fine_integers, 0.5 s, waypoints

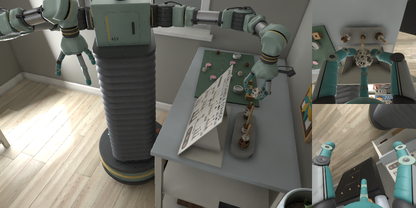R 424 -157 371, 0 0 -100, 0 100 0, 142, tips 0 -82 147, 71 41 147, -71 41 147. L 487 549 268, 0 1 -100, 100 6 0, 42, tips 0 28 146, 26 -15 146, -25 -14 146. Base. Camera 1217 69 857, -76 6 -65, 9 100 0
42381,-15731,37110,5,-31394,12,14210,0,-8182,14668,7072,4082,14673,-7071,4080,14674,48709,54918,26752,-21506,-22835,-43,4184,0,2836,14610,2621,-1481,14598,-2469,-1382,14555,0,0,0

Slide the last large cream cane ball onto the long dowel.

42368,-15726,37116,6,-31390,0,14210,0,-8180,14669,7068,4079,14675,-7068,4079,14675,48361,55576,16152,-21502,-22837,-41,2741,0,1768,14232,1366,-644,14098,-1269,-681,14154,20,-2,-7
